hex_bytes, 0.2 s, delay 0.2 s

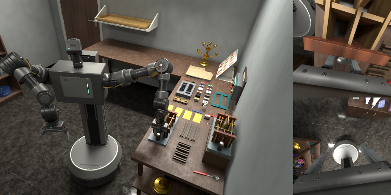R -495 902 785, 0 100 0, -100 0 4, 110. L 145 1000 928, 0 100 -1, 92 0 -40, 39. Base. Camera 1063, 3 58 81, 100 -6 0

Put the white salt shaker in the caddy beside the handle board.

8008008008008008000007FF803777800800800953800800800
